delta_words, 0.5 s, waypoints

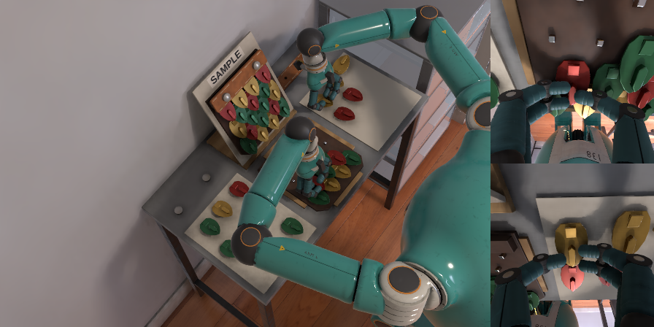R 95 1523 981, 19 97 -14, 60 0 80, 15, tips 0 -16 129, 12 15 131, -12 15 131. L 58 1523 720, 18 97 -15, 61 1 79, 5, tips 0 11 129, 12 -11 130, -12 -11 130. Base. Camera 1546, -8 88 46, 100 9 0

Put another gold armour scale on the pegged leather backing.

R down 3 close 11t500506500i500493500m500493500 L up 2 tipaway 0 open 2t500502500i500499500m500498500
